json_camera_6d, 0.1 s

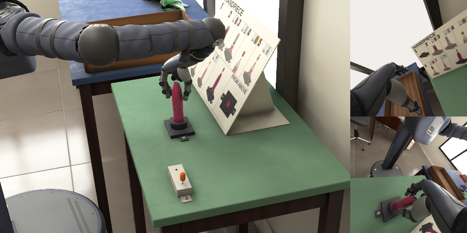R 6 -62 1501, 6 86 51, -84 -23 48, 34, tips 14 22 124, 24 71 126, 6 71 125, -10 40 66, -22 39 59. L -95 -424 1691, 6 86 51, -92 25 -31, 96, tips 15 12 123, 21 -106 124, 4 -106 125, -13 -107 122, -28 -104 102. Base. Camera 822, -6 -86 -51
{"right": {"position": [0.006, -0.062, 1.501], "rotation": [-0.535, 0.461, -0.708, -0.843, -0.234, 0.485], "gripper": 0.034, "thumb": [0.014, 0.022, 0.124], "index": [0.024, 0.071, 0.126], "middle": [0.006, 0.071, 0.125], "ring": [-0.010, 0.040, 0.066], "little": [-0.022, 0.039, 0.059]}, "left": {"position": [-0.095, -0.424, 1.691], "rotation": [0.393, 0.449, -0.802, -0.918, 0.245, -0.313], "gripper": 0.096, "thumb": [0.015, 0.012, 0.123], "index": [0.021, -0.106, 0.124], "middle": [0.004, -0.106, 0.125], "ring": [-0.013, -0.107, 0.122], "little": [-0.028, -0.104, 0.102]}, "base": [0.000, 0.000, 0.000]}

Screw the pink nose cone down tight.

{"right": {"position": [0.005, -0.061, 1.501], "rotation": [-0.121, 0.508, -0.853, -0.991, -0.009, 0.135], "gripper": 0.034, "thumb": [0.015, 0.023, 0.124], "index": [0.024, 0.071, 0.126], "middle": [0.006, 0.070, 0.125], "ring": [-0.010, 0.040, 0.066], "little": [-0.021, 0.039, 0.059]}, "left": {"position": [-0.095, -0.424, 1.692], "rotation": [0.393, 0.448, -0.803, -0.918, 0.244, -0.313], "gripper": 0.096, "thumb": [0.015, 0.012, 0.123], "index": [0.021, -0.106, 0.124], "middle": [0.004, -0.106, 0.125], "ring": [-0.013, -0.107, 0.122], "little": [-0.028, -0.104, 0.102]}, "base": [0.000, 0.000, 0.000]}
